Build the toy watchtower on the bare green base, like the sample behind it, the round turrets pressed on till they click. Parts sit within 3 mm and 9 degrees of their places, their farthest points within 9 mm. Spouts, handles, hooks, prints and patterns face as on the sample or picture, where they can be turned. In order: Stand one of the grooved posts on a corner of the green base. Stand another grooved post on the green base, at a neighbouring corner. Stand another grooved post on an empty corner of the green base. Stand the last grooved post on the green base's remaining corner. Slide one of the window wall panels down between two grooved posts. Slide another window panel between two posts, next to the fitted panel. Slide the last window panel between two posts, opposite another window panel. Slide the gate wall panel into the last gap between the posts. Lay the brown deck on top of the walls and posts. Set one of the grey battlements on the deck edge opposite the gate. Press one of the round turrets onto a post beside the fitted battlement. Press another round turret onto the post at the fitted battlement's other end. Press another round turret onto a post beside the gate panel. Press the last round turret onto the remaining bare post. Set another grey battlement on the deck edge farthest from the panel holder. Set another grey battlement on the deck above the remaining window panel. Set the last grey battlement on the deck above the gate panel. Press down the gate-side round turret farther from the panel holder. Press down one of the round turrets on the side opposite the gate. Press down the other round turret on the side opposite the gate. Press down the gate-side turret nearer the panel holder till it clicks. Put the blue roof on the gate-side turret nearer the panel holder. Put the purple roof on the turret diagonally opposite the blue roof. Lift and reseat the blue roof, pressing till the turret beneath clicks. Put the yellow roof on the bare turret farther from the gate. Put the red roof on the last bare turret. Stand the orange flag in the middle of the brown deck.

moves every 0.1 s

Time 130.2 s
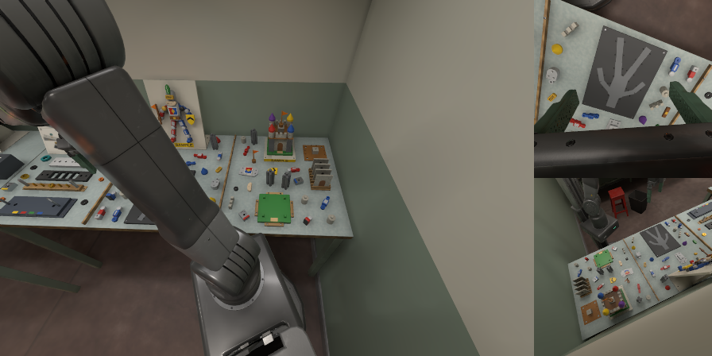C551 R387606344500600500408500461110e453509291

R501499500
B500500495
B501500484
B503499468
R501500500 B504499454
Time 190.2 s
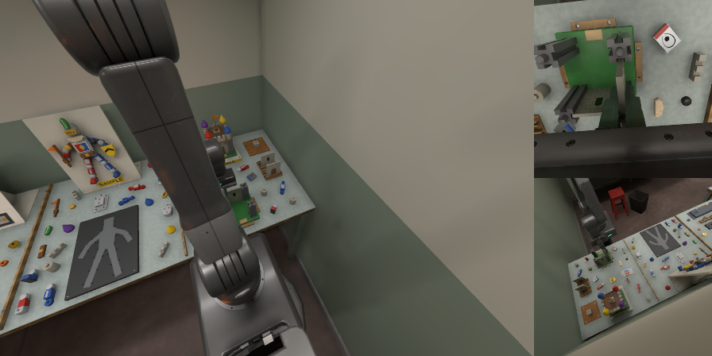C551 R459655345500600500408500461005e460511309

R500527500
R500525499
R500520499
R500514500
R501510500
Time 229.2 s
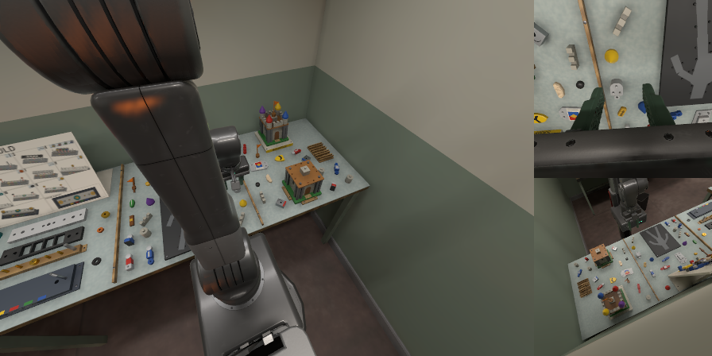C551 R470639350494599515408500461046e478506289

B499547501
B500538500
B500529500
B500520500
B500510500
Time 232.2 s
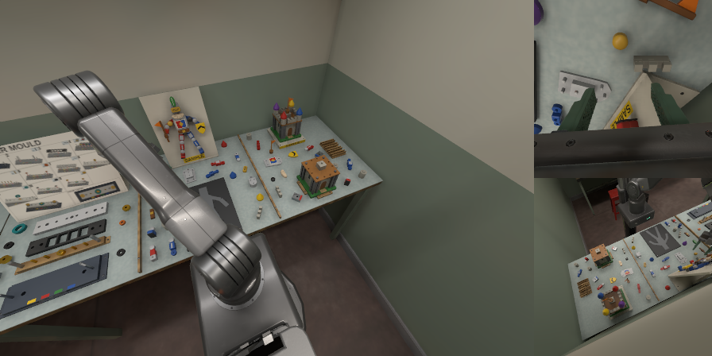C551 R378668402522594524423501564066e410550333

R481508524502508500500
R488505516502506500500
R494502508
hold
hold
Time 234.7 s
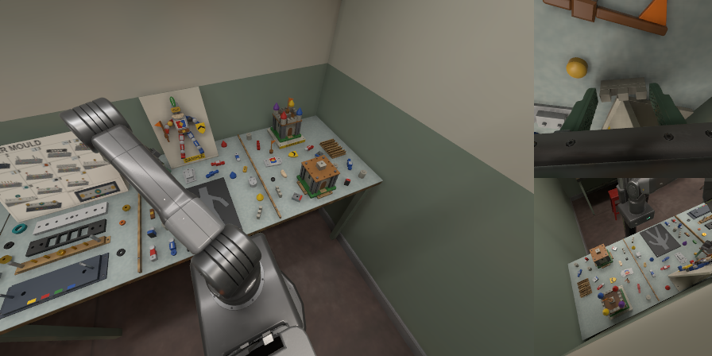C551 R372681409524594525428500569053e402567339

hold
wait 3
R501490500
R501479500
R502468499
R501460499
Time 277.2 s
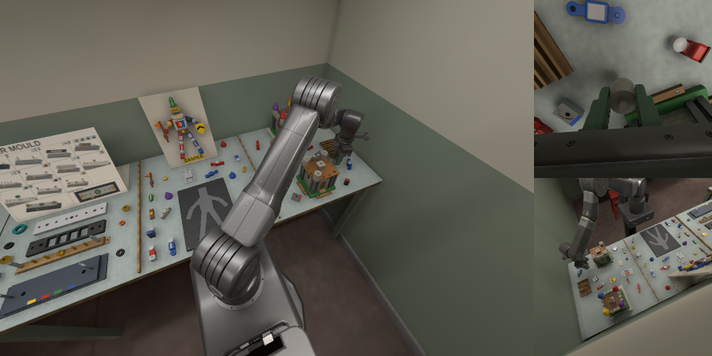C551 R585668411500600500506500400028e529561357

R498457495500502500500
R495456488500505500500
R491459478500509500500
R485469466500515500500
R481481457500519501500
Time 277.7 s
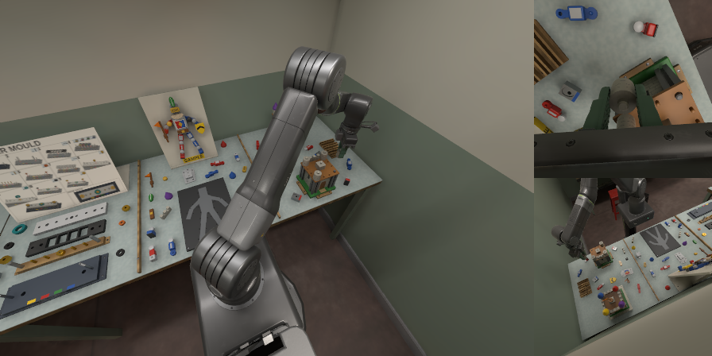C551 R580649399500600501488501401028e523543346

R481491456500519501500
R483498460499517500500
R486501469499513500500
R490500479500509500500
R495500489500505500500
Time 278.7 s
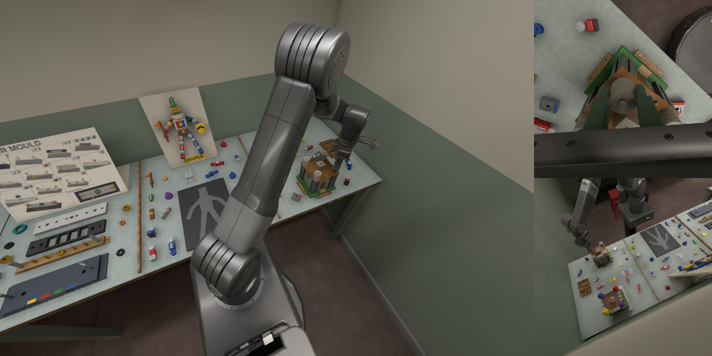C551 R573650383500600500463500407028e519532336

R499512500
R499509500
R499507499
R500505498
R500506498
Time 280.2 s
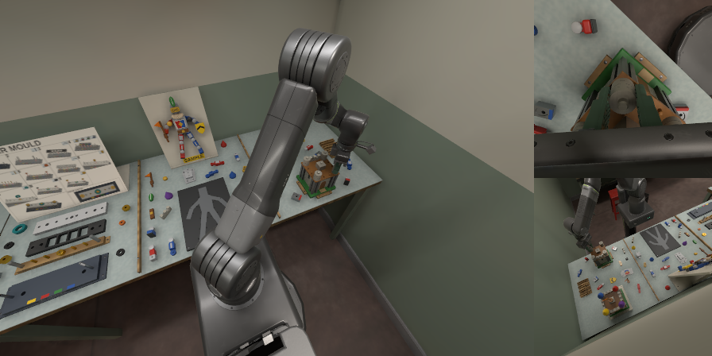C551 R573654383500600500463500407028e520534338

hold
hold
hold
hold
R499497499
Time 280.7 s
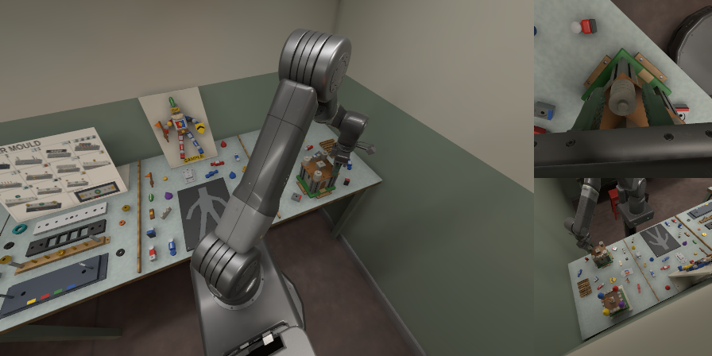C551 R573655382500600500463500407044e520534338

R499490499
R498481499
R497469499500501500500
R491463499500503500489
R471473495500511500500
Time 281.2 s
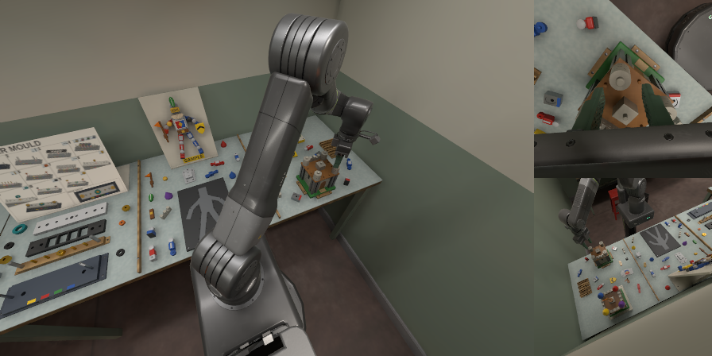C551 R570641382500600500459500409043e516528333

R451487492500520500500
R441495491500524500500
R438500491500525500500
R437502490500525501500
R438503490500525501500
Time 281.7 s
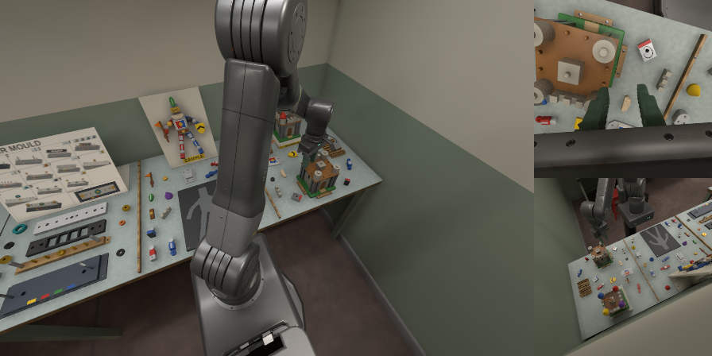C551 R538640377500600500423500437033e498518325

R440508490500525501500
R443517491500523500500
R455533493500518500500
R468546495500513501500
R483549498500507501500
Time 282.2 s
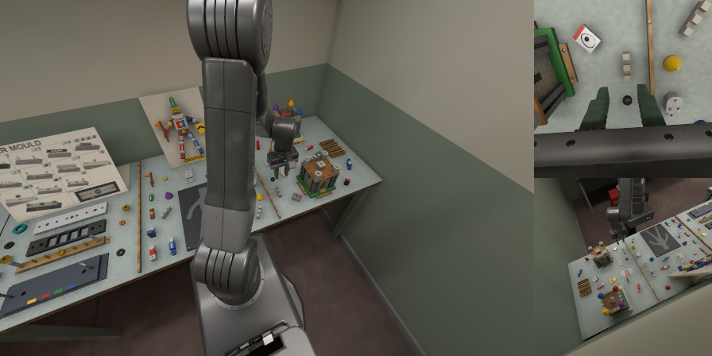C551 R514657374500600500406500466033e488519329

R494545499500503501500
R499535498
R500523499
R499511499
hold
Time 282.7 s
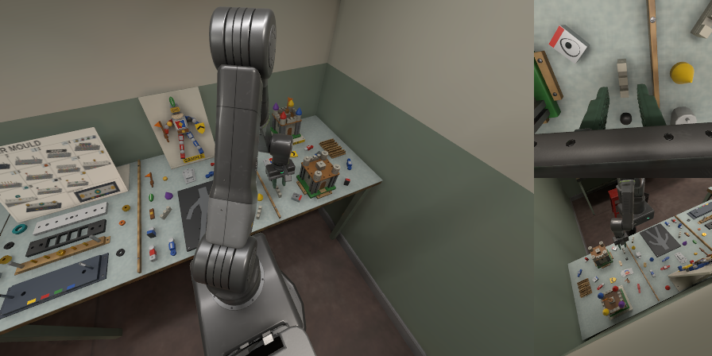C551 R513671373500600500405500468033e490528343

hold
R500499499
R500500499
R500507499
R499515499
R499522499
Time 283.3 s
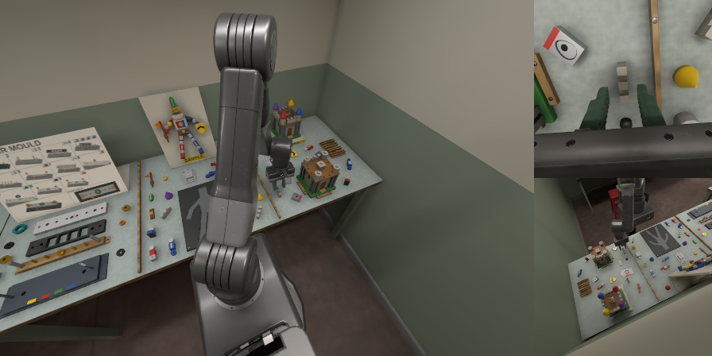C551 R513675373500600500405500468033e491530346

R499525499
R499521499
R499514499
R499506499
hold
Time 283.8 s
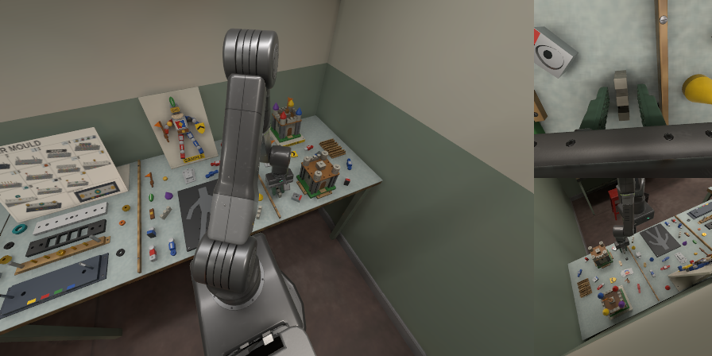C551 R513684373500600500405500468033e492537353

hold
R500499499500500500467
hold
hold
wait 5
R499491499
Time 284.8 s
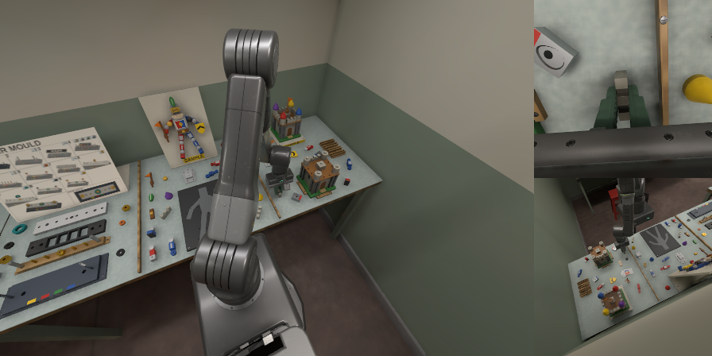C551 R513684373500600500405500468012e492537353

R500481499
R502469500
R508461502
R523459506500499499500
R538462510500497499500
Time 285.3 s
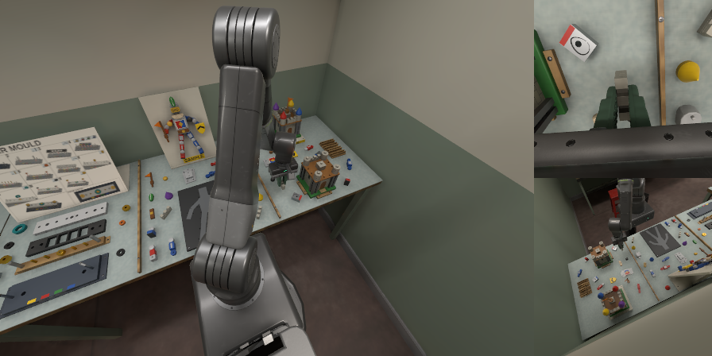C551 R518667375500600500406500467012e493526341

R545464513500497500500
R547465513500497500500
R542469511500497500500
R535474510500498499500
R526481508500498499500
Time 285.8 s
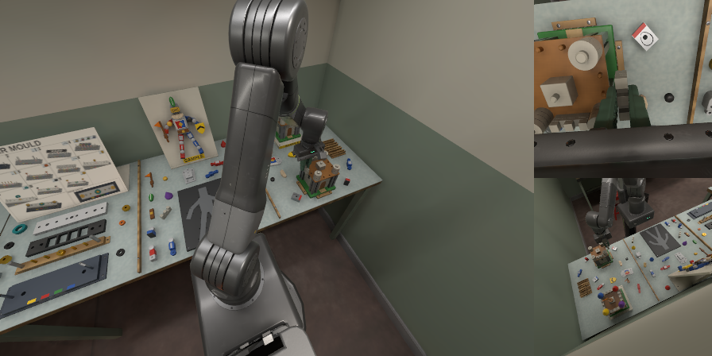C551 R541650382500600500408500462012e501523333

R518487505
R509493502
hold
hold
hold
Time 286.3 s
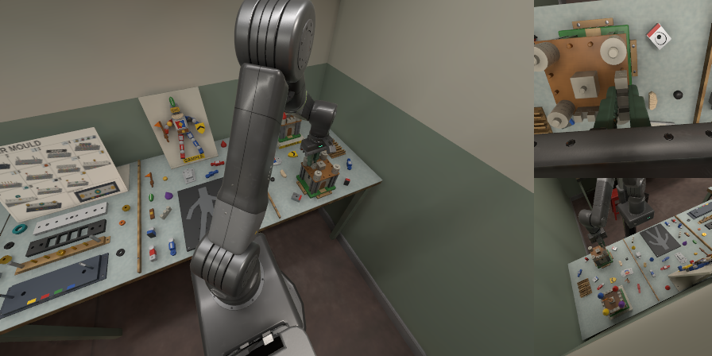C551 R546646383500600500408500461012e503523332

hold
hold
R499506498
R500512498
R500515499
R500514499
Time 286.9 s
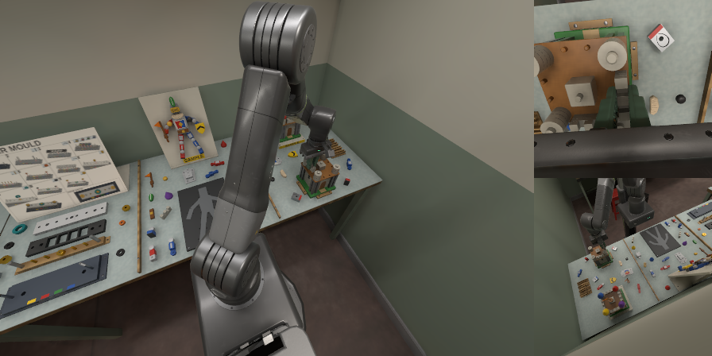C551 R546652383500600500408500461012e504525334

R499511499
R499509499
R499507499
R500506499
R500505499
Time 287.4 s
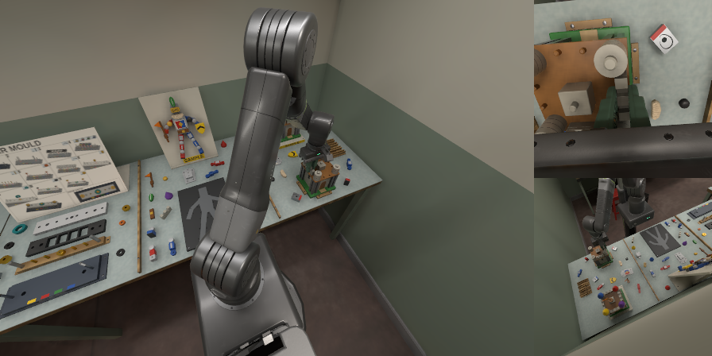C551 R546656383500600500408500461012e506527337

hold
hold
R499499499
hold
hold
hold
R500499499500500500515
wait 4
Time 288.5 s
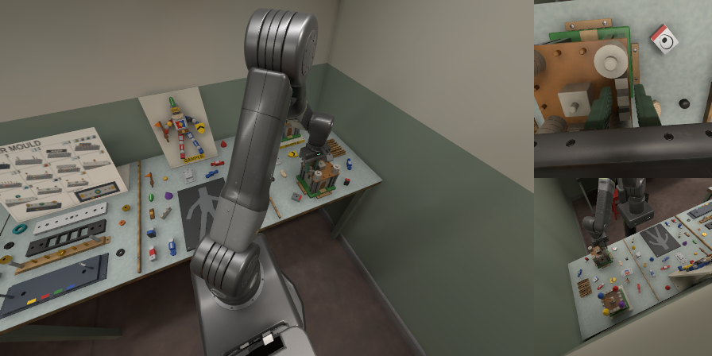C551 R546656383500600500408500461027e506528337

hold
hold
R499494499
R499487499
R498476498500501500500
R496467497
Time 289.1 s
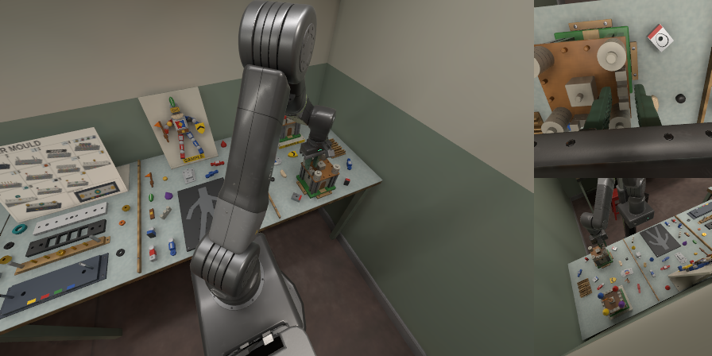C551 R546648383500600500408500462027e504525334

R486470490499504499500
R473480482498508499506
R463498475497511499500
R459516471496513499500
R458526471496514500500
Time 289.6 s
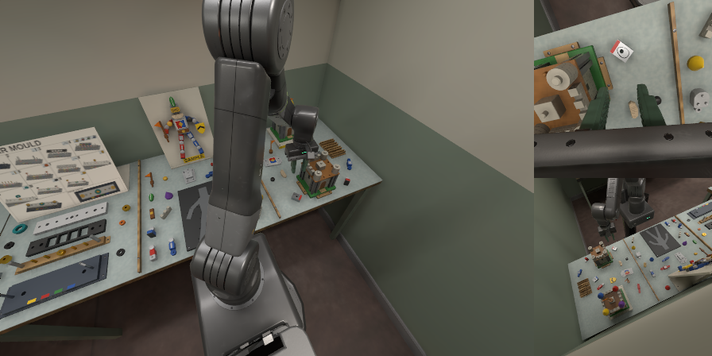C551 R529647371501600495402500479033e494518325

R457527471496514500500
R456526470496514500500
R456526470496513500500
R457526471496513500500
R458525472497513501500
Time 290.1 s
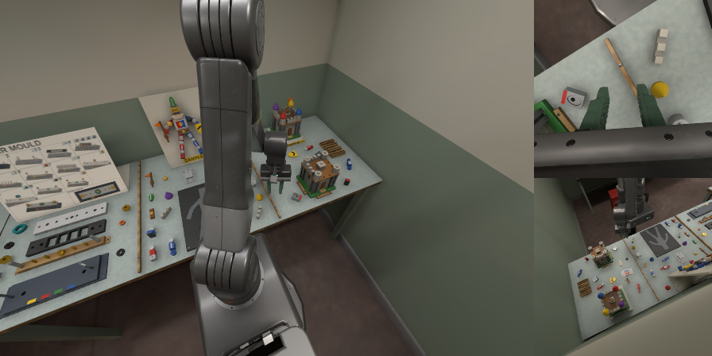C551 R505661355500599487400501505033e485519330

R462522474497512501500
R468519478497510501500
R476515483498508501500
R483510488499505501500
R490505493499503501500
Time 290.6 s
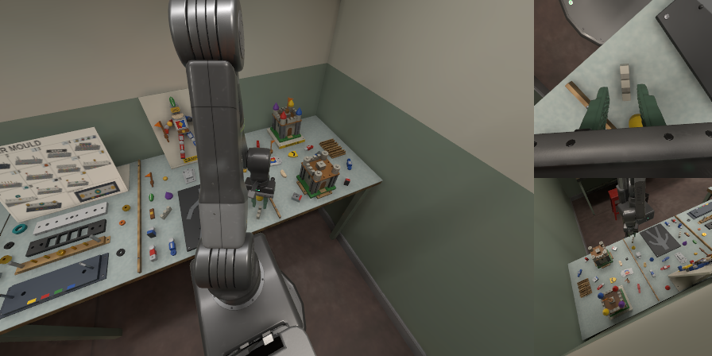C551 R492670346497599483402500520033e478523337

hold
hold
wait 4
R500500500
hold
hold
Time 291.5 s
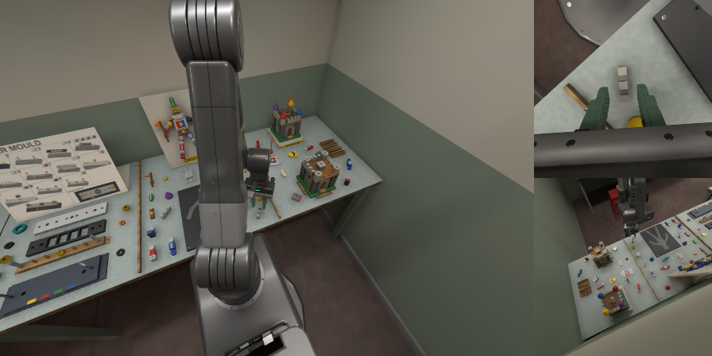C551 R491670346496598483402500521033e477523338

R500508499
R500517499
R499523499
R499525499
R500521499
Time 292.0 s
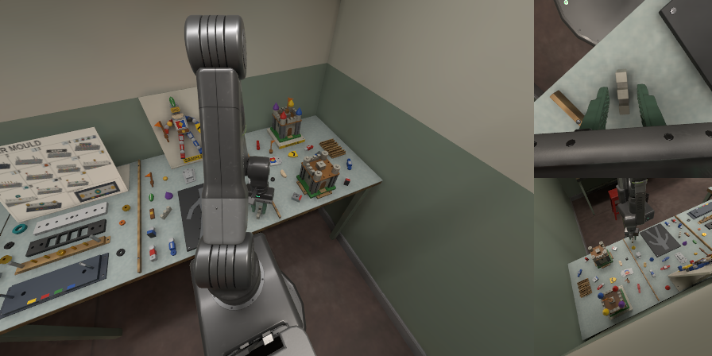C551 R491681346496598483402500521033e477531348

R500514499
R500507499
hold
hold
R500499499500500499467
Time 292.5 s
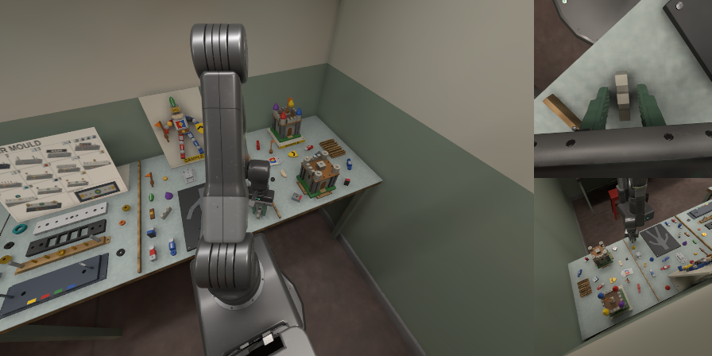C551 R491684346496598483402500521033e477535352

hold
hold
hold
hold
hold
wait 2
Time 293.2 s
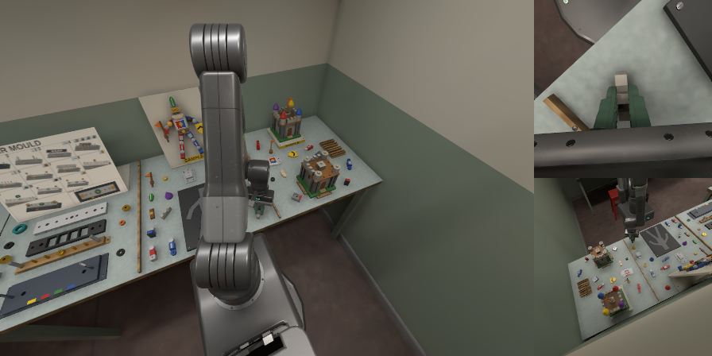C551 R491684346497598483402501521012e477535352

R499491499
R500480499
R501468500
R505460502500499500500
R514457507500497500500
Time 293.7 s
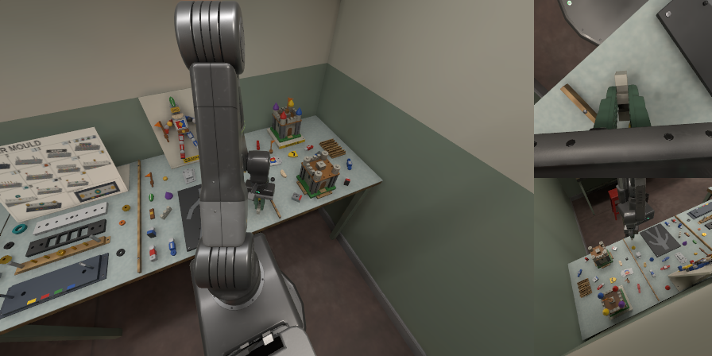C551 R492671347497598483402500520012e478524339

R525458514500495500500
R537465521500492500500
R546472527500490500500
R550476530500489500500
R551478530500488499500
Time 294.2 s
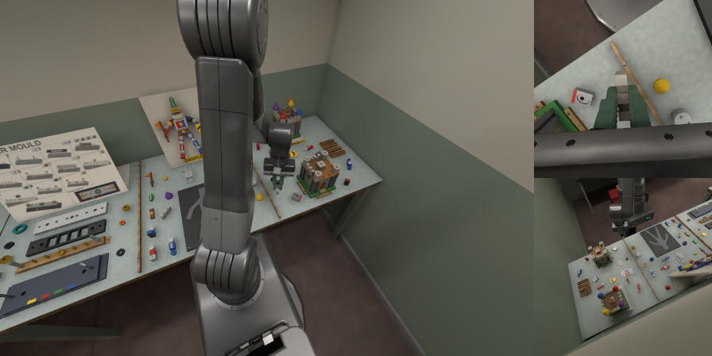C551 R513652359498599483400499505012e488517326

R551478529500488499500
R551478529500489499500
R551478530500489499500
R551478530500489499500
R550477529500489499500
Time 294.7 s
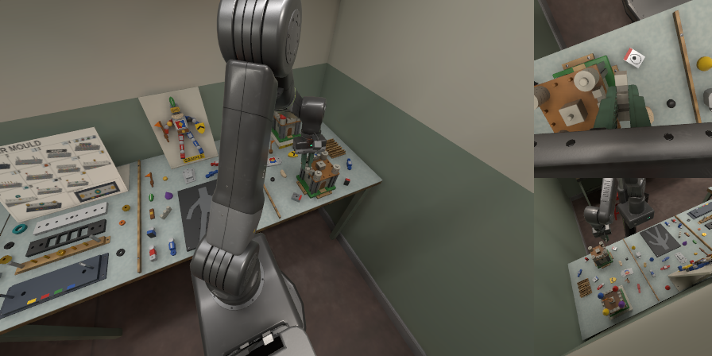C551 R541640376503598483401500483012e499521330

R550478529500489499500
R551484530500488500500
R549494529500489500500
R538513522500492499500
R524528514501495499500
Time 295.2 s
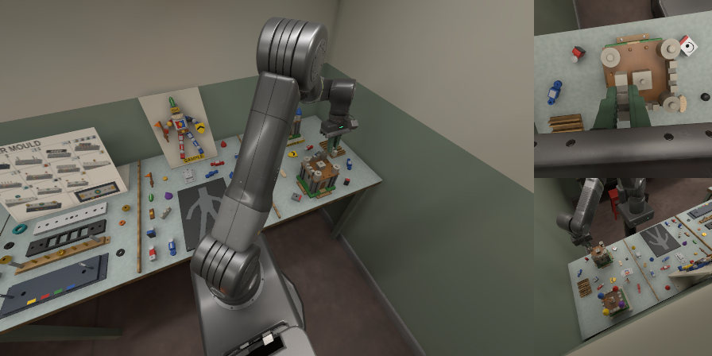C551 R567636391506598483407499464012e511532340

R511529506501497499500
R503522501
R499511499
R499503499
hold
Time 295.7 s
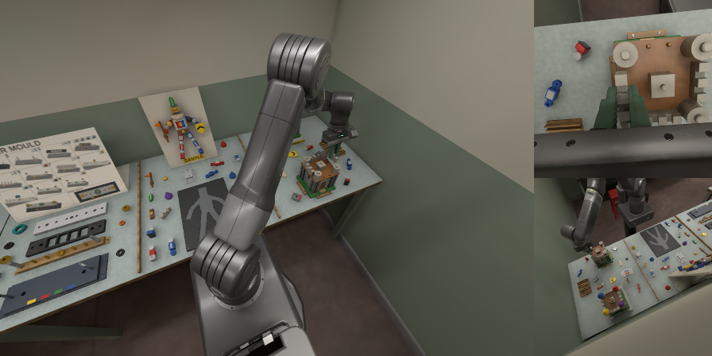C551 R571646393507598484408500461012e515537345

hold
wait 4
R499505499
R499512499
R499515499
R499514499
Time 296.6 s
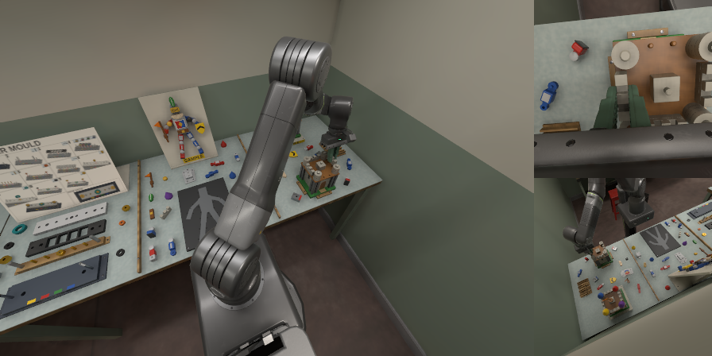C551 R570651393507598484408500462012e516539346

R499511499
R500508499
R500507499
R500507498
hold
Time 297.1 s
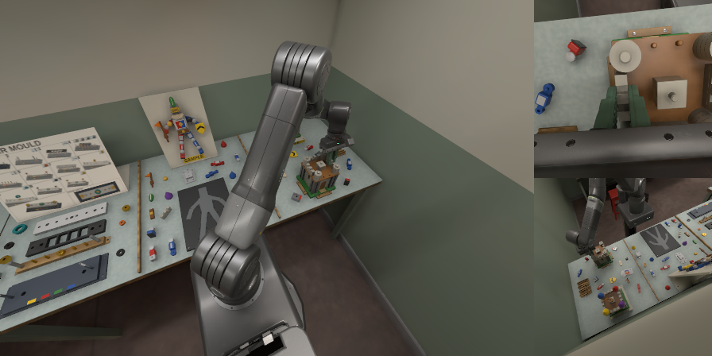C551 R571656393507598484408500461012e517541348

hold
hold
R500499499
hold
hold
hold
R499499499500500500515
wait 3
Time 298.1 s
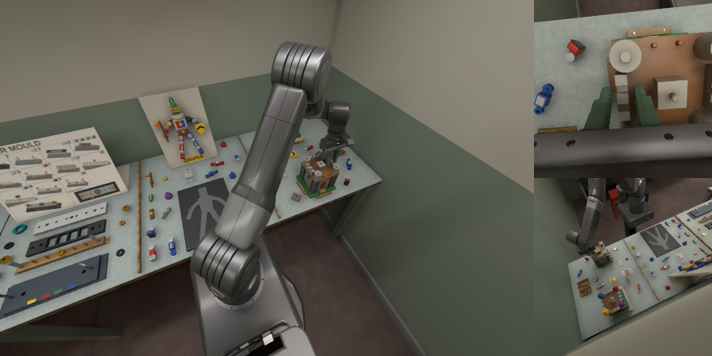C551 R571656393507598484408500462027e517542348

hold
hold
R500496499
R500489498
R499479498
R497468498
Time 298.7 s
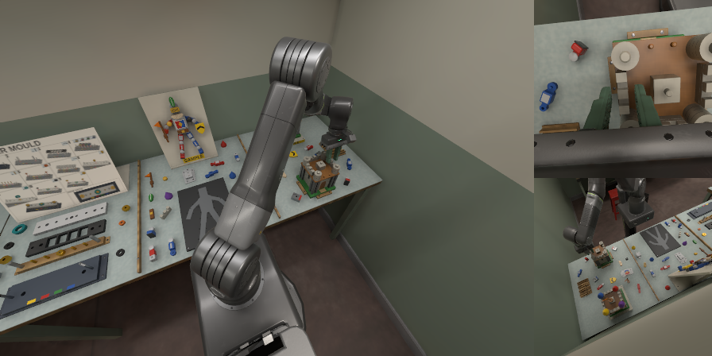C551 R570649393507598484408500462027e516539347

R491461497500501500500
R478461493501502500500
R463470490501504500500
R451488486501506501500
R444503485501507501506
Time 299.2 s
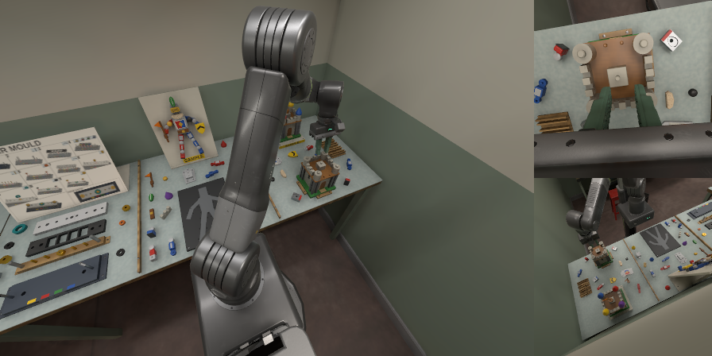C551 R553636388505599485405500468027e505527337

R441510484502507501500
R440512484502507501500
R440512483502507501500
R440512483501507501500
R440512484501507501500
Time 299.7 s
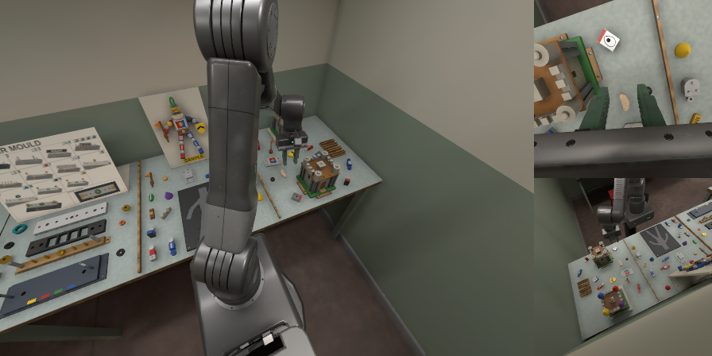C551 R520643380503599487402500481033e490519330

R440512484502506501500
R440512483502506501500
R440512484502507501500
R440513484502507501500
R440512484502507501500
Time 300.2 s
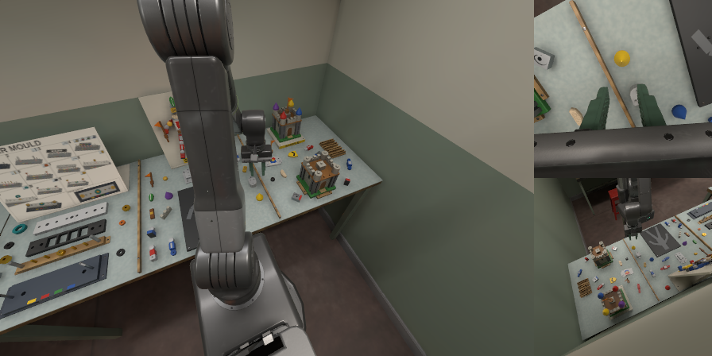C551 R487650371501600491400501494033e475516325

R440512484502507501500
R440512484501507501500
R440513485501507501500
R441513485502507501500
R440512485502507501500
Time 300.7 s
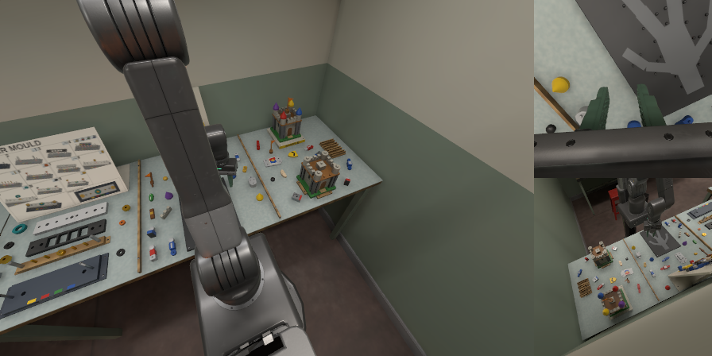C551 R455657362500600494400501508033e459516322

R440512484502507501500
R440513484502506500500
R440513485501506500500
R440513485501507501500
R440513485502507501500
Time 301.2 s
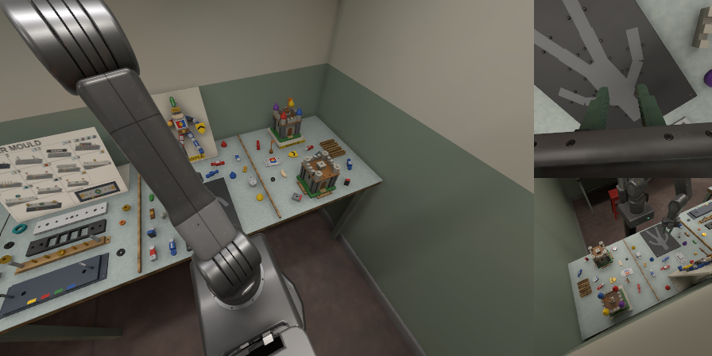C551 R422664354500600497402501521033e439521319

R440512485502507501500
R443512485501507501500
R450511487501506501500
R459509490501504500500
R469506493501503500500
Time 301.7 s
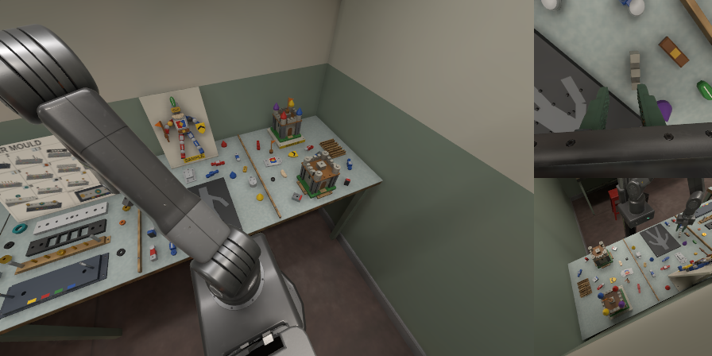C551 R396670346501600500405501531033e421528313

R480503496
R492501498500501501500
hold
R501499500
hold
hold
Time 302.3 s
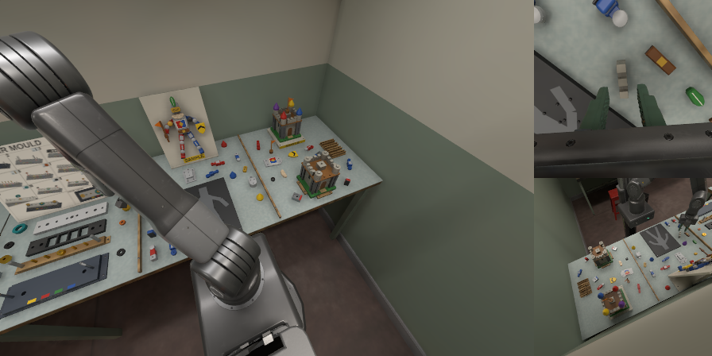C551 R392671346500600500405500533033e418530312

hold
R502500500
R503500501
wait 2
R501499499
hold
R501506499
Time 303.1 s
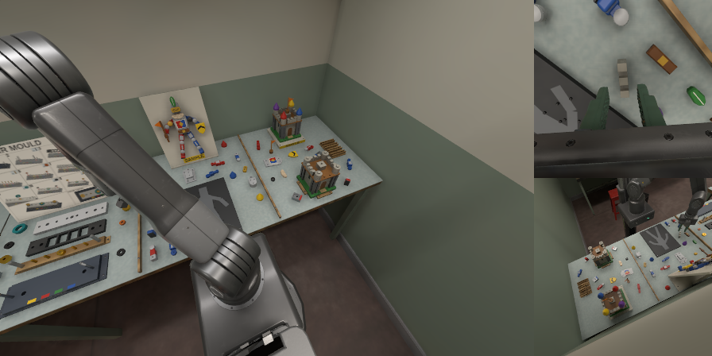C551 R392671346500600500405500533033e418530312

R501514500
R500521500
R500525499
R501522499
R501515500
